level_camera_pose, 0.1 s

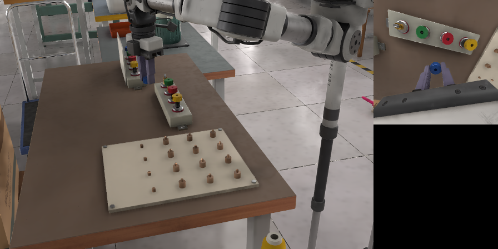R -130 427 1122, 0 100 -1, 64 0 -77, 26. Base. Camera 527, -2 46 89, 100 4 0
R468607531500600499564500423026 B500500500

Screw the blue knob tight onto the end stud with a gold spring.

R472607543500600500582500443020
